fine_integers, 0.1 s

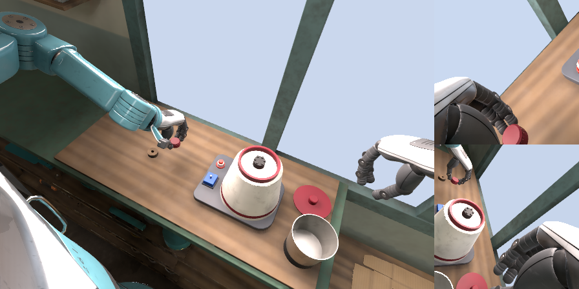R 525 -320 296, 0 0 -100, 55 84 0, 14, tips 15 32 125, 24 61 125, 6 61 125. L 490 139 85, 3 1 -100, -99 -10 -3, 25, tips 16 -28 124, 24 -67 125, 7 -67 125. Base. Camera 165 -236 657, 53 37 -76, 63 -78 7
52504,-31959,29573,-9016,-30086,58,1409,1529,3198,12453,2350,6101,12536,603,6113,12487,49004,13876,8499,-23153,20894,-264,2473,1560,-2756,12427,2373,-6725,12505,660,-6734,12483,0,0,0

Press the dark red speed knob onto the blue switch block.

52495,-31973,29522,-9015,-30079,49,1462,1560,3166,12455,2351,6117,12540,636,6041,12415,48581,8163,9199,-22880,21197,-269,942,1562,-3649,12227,2376,-6321,12406,660,-6333,12383,-16,1,-1
